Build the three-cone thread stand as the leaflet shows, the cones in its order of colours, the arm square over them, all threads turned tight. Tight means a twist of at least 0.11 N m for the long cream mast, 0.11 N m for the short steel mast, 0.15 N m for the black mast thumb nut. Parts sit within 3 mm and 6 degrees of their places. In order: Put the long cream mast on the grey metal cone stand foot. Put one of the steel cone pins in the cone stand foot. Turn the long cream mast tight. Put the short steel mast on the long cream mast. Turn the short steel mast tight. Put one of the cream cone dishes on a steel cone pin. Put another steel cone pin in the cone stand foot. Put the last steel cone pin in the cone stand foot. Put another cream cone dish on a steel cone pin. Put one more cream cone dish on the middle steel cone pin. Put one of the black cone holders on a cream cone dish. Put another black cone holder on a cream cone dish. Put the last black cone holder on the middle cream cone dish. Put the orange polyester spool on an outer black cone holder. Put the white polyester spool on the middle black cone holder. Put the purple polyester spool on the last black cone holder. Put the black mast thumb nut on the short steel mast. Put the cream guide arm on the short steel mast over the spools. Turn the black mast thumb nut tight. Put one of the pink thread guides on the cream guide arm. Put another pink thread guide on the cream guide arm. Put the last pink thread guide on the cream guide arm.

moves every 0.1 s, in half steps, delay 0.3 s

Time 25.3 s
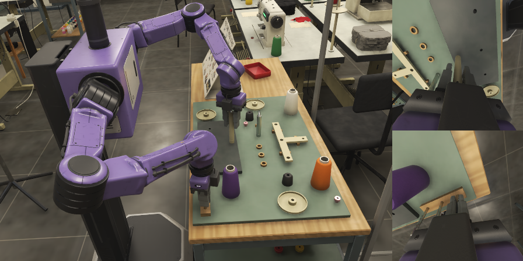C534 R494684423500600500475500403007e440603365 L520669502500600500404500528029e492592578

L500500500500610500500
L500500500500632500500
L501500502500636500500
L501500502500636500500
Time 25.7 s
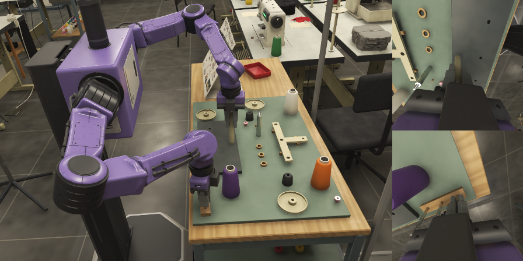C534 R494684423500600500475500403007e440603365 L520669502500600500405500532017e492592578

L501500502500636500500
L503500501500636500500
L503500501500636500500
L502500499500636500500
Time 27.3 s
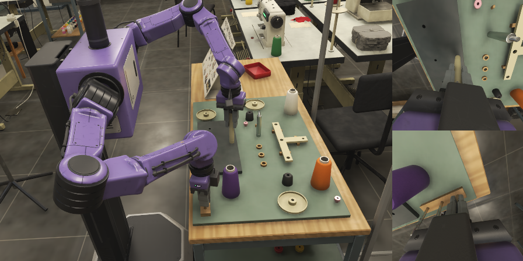C534 R494684423500600500475500403007e440603365 L520669503500600500586500449017e491584575

L499500498500636500500
L500500500500636500500
L500500500500636500500
L500500500500628500500
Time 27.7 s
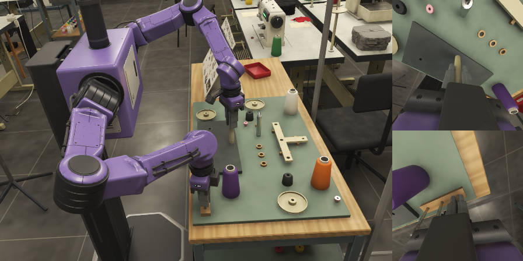C534 R494684423500600500475500403007e440603365 L520669502500600500521500402017e491583574

L500500500500588500500
L500500500500544500500
hold
hold
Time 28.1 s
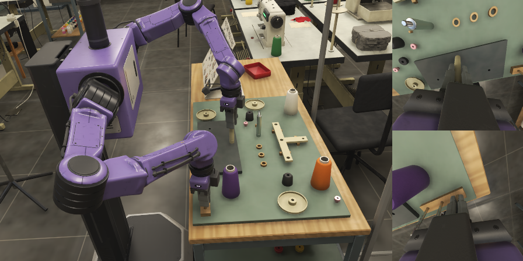C534 R494684423500600500475500403007e440603365 L520670502500600500448500415017e491582574

hold
L500500500500454500511
L500500500500408500500
L500500500500372500500
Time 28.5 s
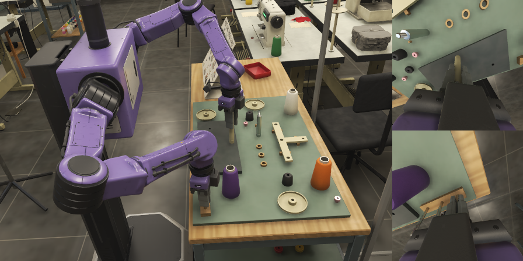C534 R494684423500600500475500403007e440603365 L520670502500600500443500418017e491582574

L500500500500366500500
L500500500500364500500
L500500500500364500500
L498500501500364500500
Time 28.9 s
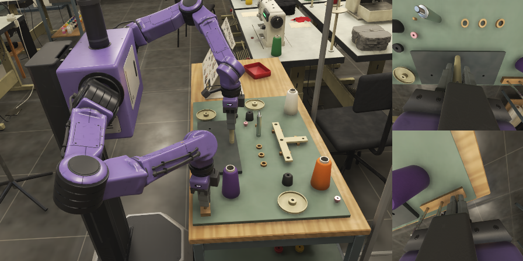C534 R494684423500600500475500403007e440603365 L520670502500600500504500400028e491583574

L498500501500366500500e499500503
L500500500500366500500
L500500500500366500500
L500500500500364500500
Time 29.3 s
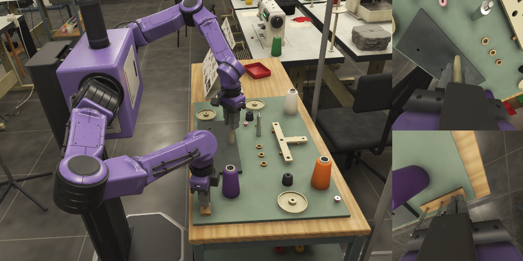C534 R494684423500600500475500403007e440603365 L520670502500600500583500444028e491584575

L500500500499364498500
L500500500499364498500
L500500500500364500500
L500500500500364500500
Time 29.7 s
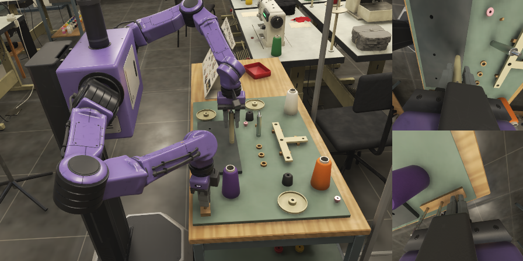C534 R494684423500600500475500403007e440603365 L520670502500600500599500514028e491585575

L500500500500366500500
L500500500500366500500
L500500500500366500500
L500500500500364500500
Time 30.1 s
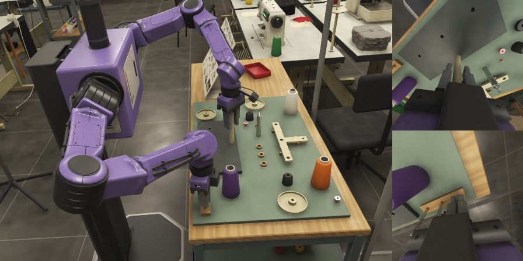C534 R494684423500600500475500403007e440603365 L520670502500600500556500583028e491586576

L500500500500364500500
L498500501500364500500
L498500501500364500500
L498500501500366500500
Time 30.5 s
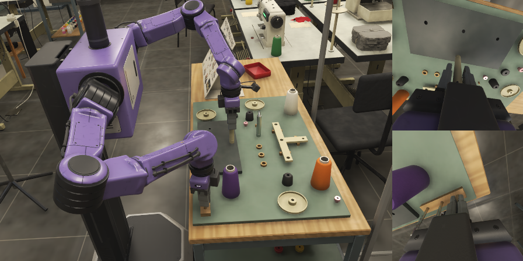C534 R494684423500600500475500403007e440603365 L520670502500600500477500597028e492589577

L500500500500366500500
L502500499500366500500
L500500500500380500472
L500500500500456500500
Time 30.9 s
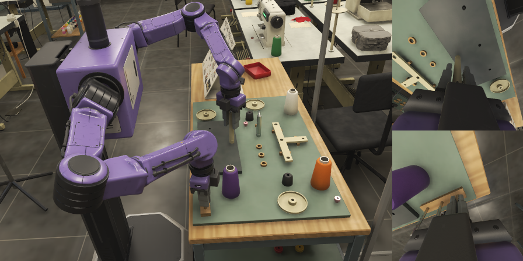C534 R494684423500600500475500403007e440603365 L520670502500600500408500539028e492591578

L498500501500546500500
L500500500500610500500
L500500500500632500500
L500500500500636500500
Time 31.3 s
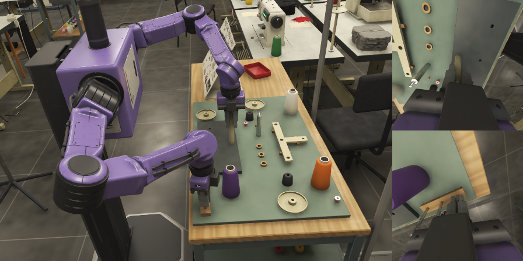C534 R494684423500600500475500403007e440603365 L520670502500600500401500514018e492592578

L501500502500636500500
L501500502500636500500
L502500499500634500500
L502500499500634500500
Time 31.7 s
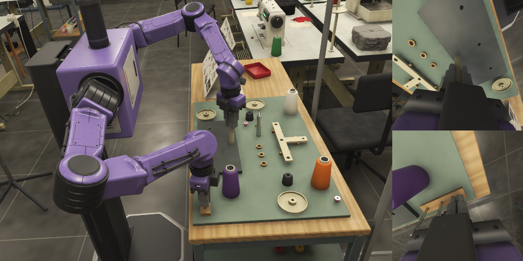C534 R494684423500600500475500403007e440603365 L520670502500600500443500582018e492590577

L502500499500634500500
L502500499500636500500
L502500499500636500500
L502500499500636500500
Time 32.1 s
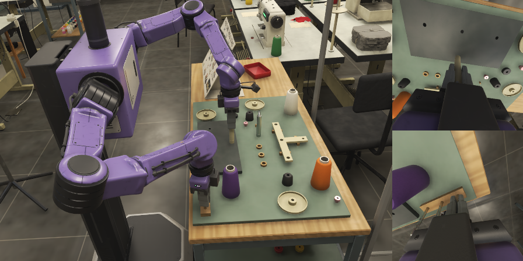C534 R494684423500600500475500403007e440603365 L520670502500600500522500598018e491588576

L502500499500636500500
L502500499500636500500
L502500499500636500500
L502500499500636500500
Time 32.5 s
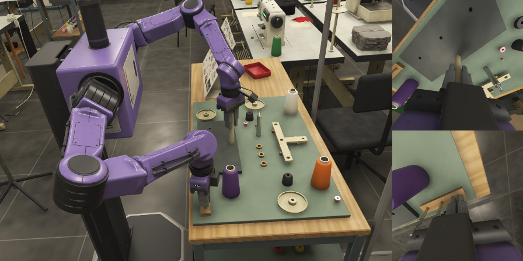C534 R494684423500600500475500403007e440603365 L520670502500600500592500540018e491586576

L502500499500636500500
L502500499500634500500
L502500499500634500500
L499500498500634500500
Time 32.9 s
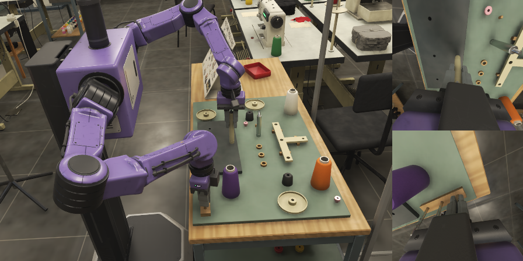C534 R494684423500600500475500403007e440603365 L520670502500600500595500468018e491584575

L499500498500636500500
L499500498500636500500
L500500500500636500500
L500500500500636500500
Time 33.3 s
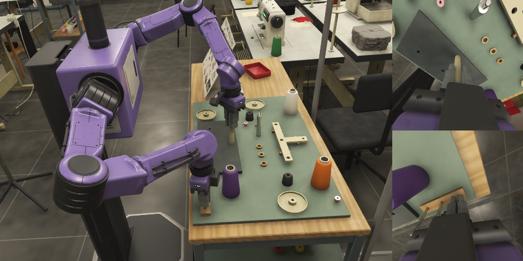C534 R494684423500600500475500403007e440603365 L520670502500600500541500409018e491583574

L500500500500628500500
L500500500500590500500
hold
hold
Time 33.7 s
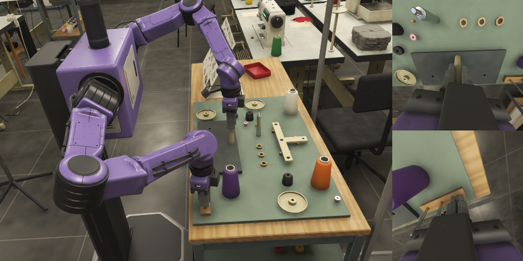C534 R494684423500600500475500403007e440603365 L520670502500600500460500408018e491582574

hold
L500500500500500500500
L500500500500492500511
L500500500500454500500
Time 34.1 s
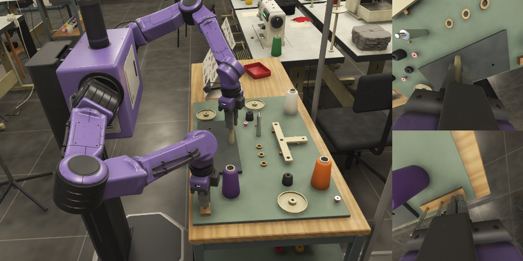C534 R494684423500600500475500403007e440603365 L520670502500600500443500418018e491582574

L500500500500410500500
L500498500500378500500
L500498500500366500500
L500500500500364500500
L500500500500364500500
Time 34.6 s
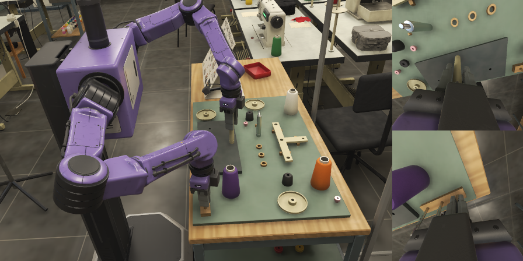C534 R494684423500600500475500403007e440603365 L520670502500600500473500404029e491583574

L500500500500366500500e500500500
L498500501500366500500
L498500501500364500500
L498500501500364500500
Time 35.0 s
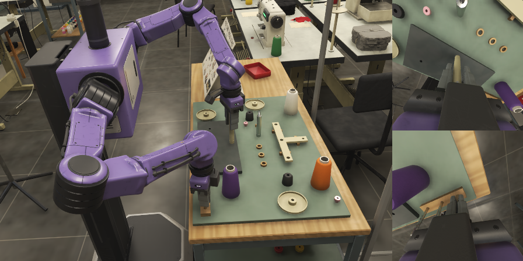C534 R494684423500600500475500403007e440603365 L520670502500600500554500416029e491584574

L500500500500364500500
L500500500500366500500
L500500500499366498500
L500500500499364498500
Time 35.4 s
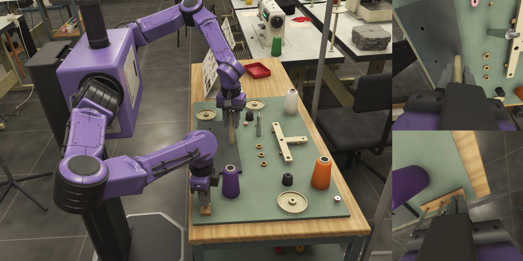C534 R494684423500600500475500403007e440603365 L520670502500600500599501483029e491584575

L500500500500364500500
L500500500500364500500
L500500500500366500500
L500500500500366500500
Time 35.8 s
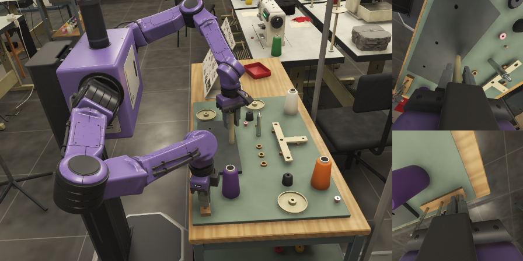C534 R494684423500600500475500403007e440603365 L520670502500600500579500561029e491586576

L500500500500364500500
L500500500500364500500
L500500500500364500500
L500500500500366500500
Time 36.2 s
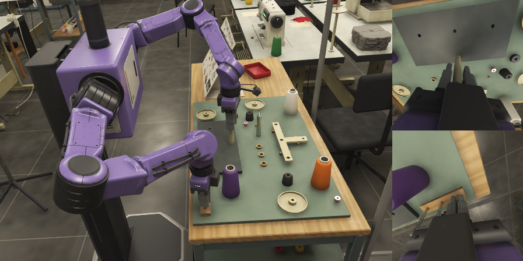C534 R494684423500600500475500403007e440603365 L520670502500600500497500600029e491588577

L501500502500364500500
L500500500500364500500
L500500500500364500500
L500500500500380500472
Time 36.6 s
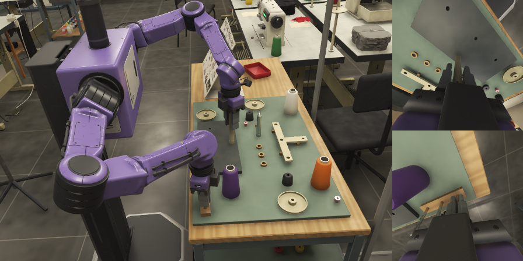C534 R494684423500600500475500403007e440603365 L520670502500600500431500573029e492590578

L500500500500458500500
L500500500500546500500
L498500501500612500500
L500500500500632500500
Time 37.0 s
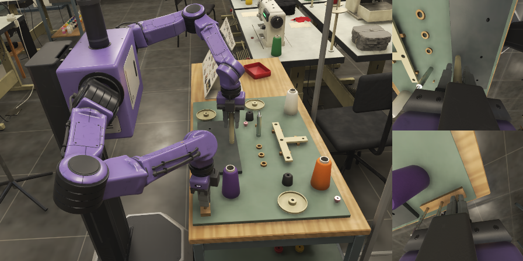C534 R494684423500600500475500403007e440603365 L520670502500600500400500503029e492593578

L500500500500636500500
L500500500500634500500
L500500500500636500500
L500500500500634500500
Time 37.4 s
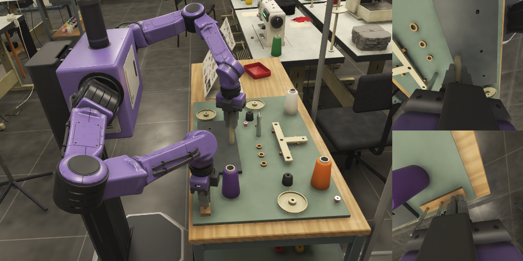C534 R494684423500600500475500403007e440603365 L520670502500600500420500560018e492590577

L500500500500636500500
L500500500500636500500
L500500500500636500500
L500500500500634500500
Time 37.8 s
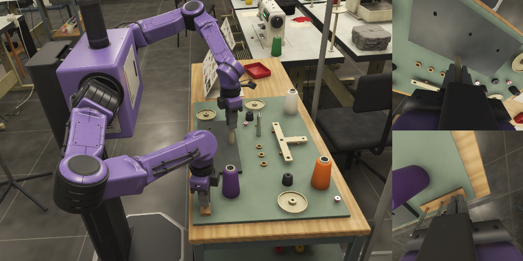C534 R494684423500600500475500403007e440603365 L520670502500600500491500600018e492588577

L500500500500634500500
L500500500500636500500
L500500500500636500500
L500500500500636500500
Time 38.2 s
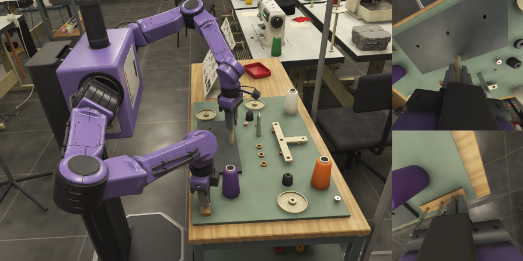C534 R494684423500600500475500403007e440603365 L520670502500600500568500574018e491586576

L500500500500636500500
L500500500500636500500
L500500500500634500500
L500500500500634500500
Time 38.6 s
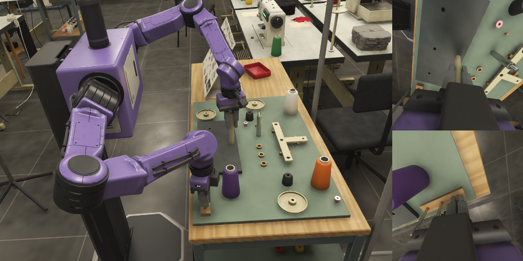C534 R494684423500600500475500403007e440603365 L520670502500600500600500499018e491585575

L500500500500634500500
L502500499500636500500
L502500499500636500500
L502500499500636500500
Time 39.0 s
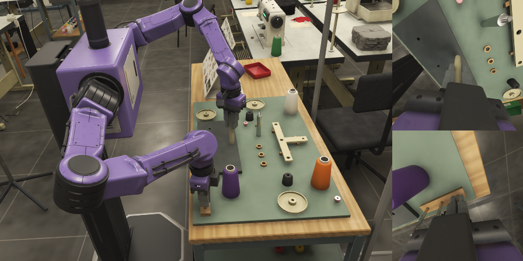C534 R494684423500600500475500403007e440603365 L520670502500600500567500426018e491584574

L500500500500636500500
L500500500500628500500
L500500500500590500500
hold
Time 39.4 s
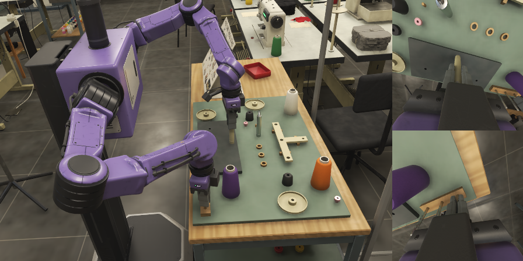C534 R494684423500600500475500403007e440603365 L520670502500600500490500401018e491583574

hold
hold
hold
L502500499500456500511
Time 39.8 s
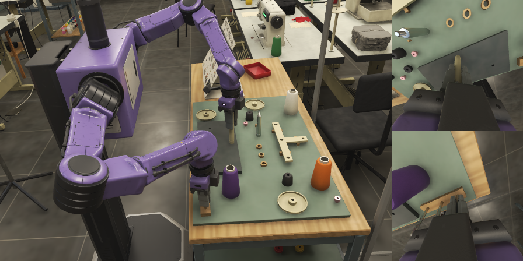C534 R494684423500600500475500403007e440603365 L520670502500600500443500418018e491582574

L502500499500412500500
L500500500500380500500
L500500500500372500500
L498498501500372500500
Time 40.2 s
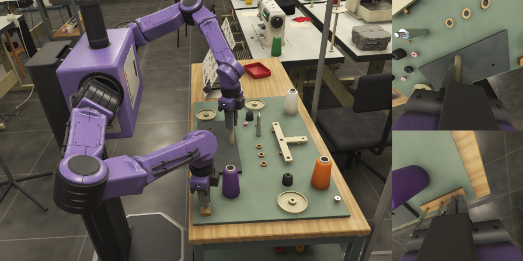C534 R494684423500600500475500403007e440603365 L520670502500600500455500411029e491583574

L500500500500372500500
L500500500500372500500e500500500
L500500500500372500500
L500500500500370500500
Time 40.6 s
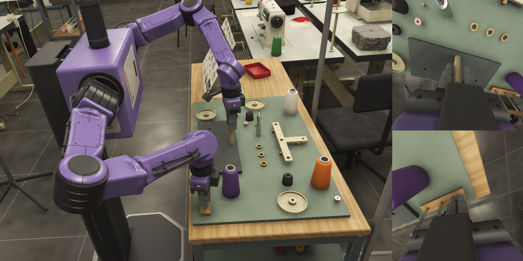C534 R494684423500600500475500403007e440603365 L520670502500600500530500405029e491584574

L498500501500372500500
L498500501500372500500
L500500500500372500500
L500500500500370500500
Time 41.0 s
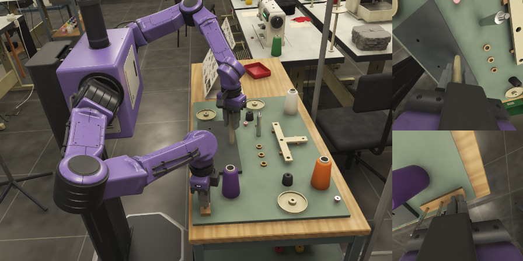C534 R494684423500600500475500403007e440603365 L520670502499600500589501455029e491584574

L500500500500370500500
L500500500502372499500
L500500500502372499500
L500500500500372500500
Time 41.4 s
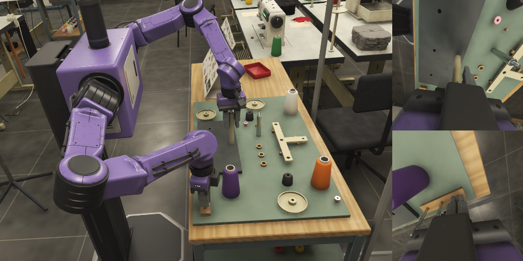C534 R494684423500600500475500403007e440603365 L520670502499600500595501532029e491585575

L500500500500372500500
L500500500500372500500
L500500500500372500500
L500500500500372500500
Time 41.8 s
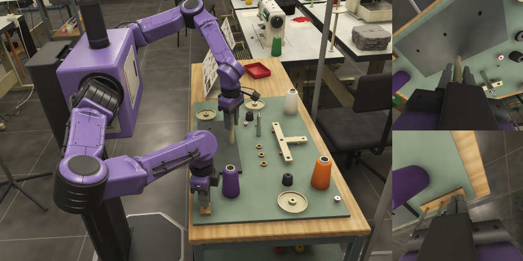C534 R494684423500600500475500403007e440603365 L520670502500600500544500590029e491587576

L500500500500372500500
L500498500500372500500
L500500500500370500500
L498500501500370500500
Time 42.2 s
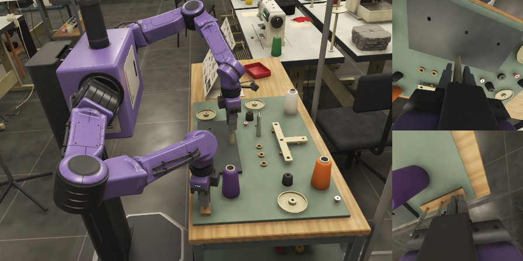C534 R494684423500600500475500403007e440603365 L520670502500600500467500594029e492589577

L498500501500386500472
L500500500500462500500
L500500500500548500500
L500500500500608500500
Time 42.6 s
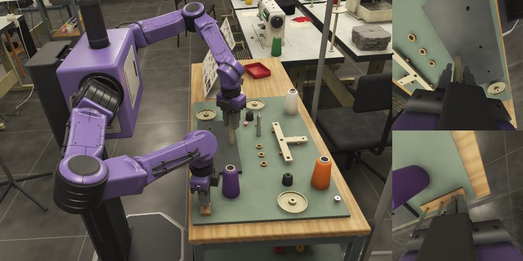C534 R494684423500600500475500403007e440603365 L520670502500600500410500543029e492591578

L500500500500628500500
L500500500500632500500
L500500500500634500500
L500500500500634500500
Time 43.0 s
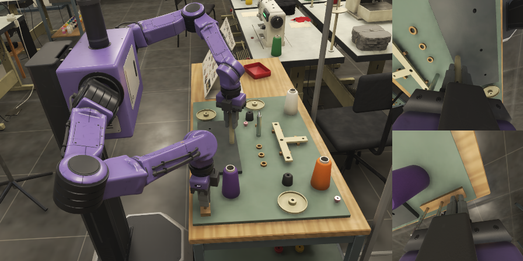C534 R494684423500600500475500403007e440603365 L520670502500600500423500564017e492590578

L500500500500634500500
L500500500500632500500
L500500500500632500500
L500500500499632498500
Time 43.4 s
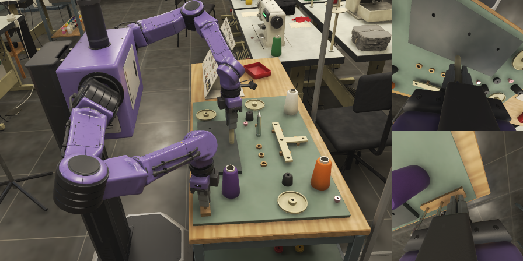C534 R494684423500600500475500403007e440603365 L520670502500600500495500600017e492588576

L500500500499634498500
L502500499500634500500
L502500499500634500500
L502500499500632500500
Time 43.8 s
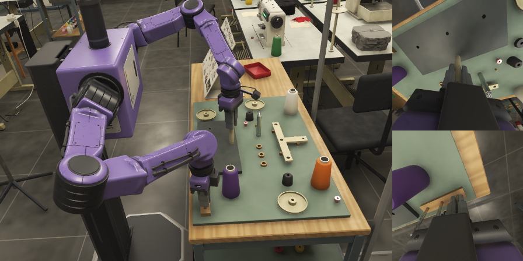C534 R494684423500600500475500403007e440603365 L520670502500600500569500572017e491586576

L502500499500632500500
L500500500500634500500
L500500500500634500500
L501500502498636501500
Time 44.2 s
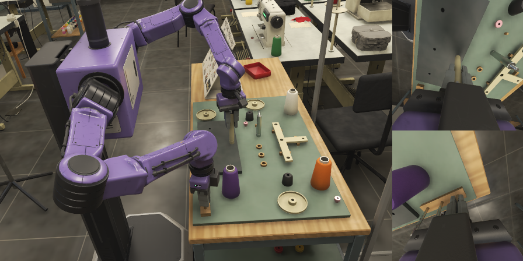C534 R494684423500600500475500403007e440603365 L520670502500600500600500499017e491585575

L501500502498636501500
L501500502500636500500
L502500499502634499500
L500500500500634500500
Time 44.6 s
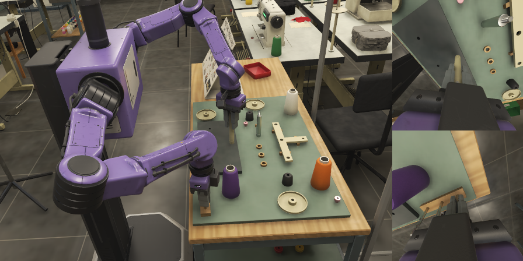C534 R494684423500600500475500403007e440603365 L520670502500600500568500427018e491584575

L500500500500628500500
L500500500500590500500
L500500500500546500500
hold
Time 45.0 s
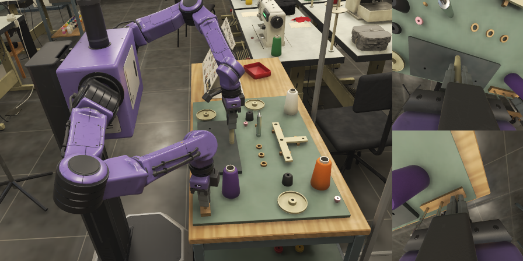C534 R494684423500600500475500403007e440603365 L520670502500600500493500400018e491583574

hold
hold
L500500500500502500516
hold
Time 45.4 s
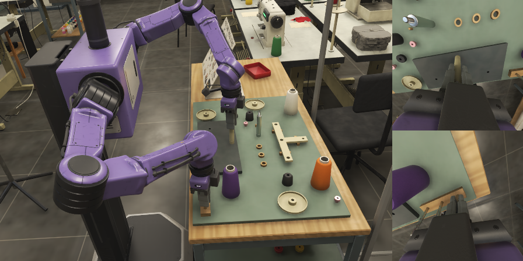C534 R494684423500600500475500403007e440603365 L520670502500600500465500406018e491583574

hold
hold
L500488500
L500466500
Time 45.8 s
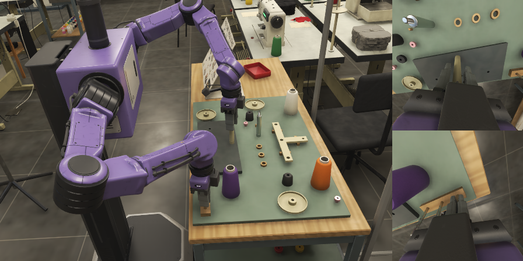C534 R494684423500600500475500403007e440603365 L520670502500600500464500407034e491583574

L500432500
L500400500
L501392502500494500503
L505408504500480500500
L515442507501466502500
